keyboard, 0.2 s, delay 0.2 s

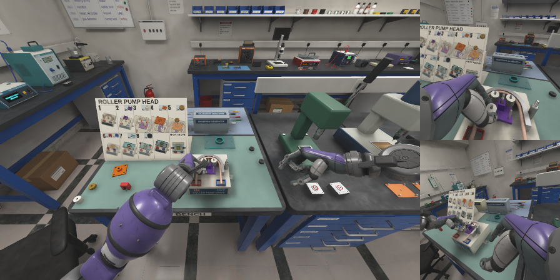R 238 361 252, -68 71 -19, -27 0 96, 26, tips 15 18 124, 15 75 125, 6 44 74, -10 40 66. L -30 451 341, 51 81 29, 49 1 -87, 9, tips 15 -31 124, 15 -63 125, 7 -45 63, -10 -43 56. Base. Head 0 41. Camera 545, 0 66 75, 100 0 0

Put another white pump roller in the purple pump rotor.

L> z7 thumb 0 3 0 index 0 -3 0
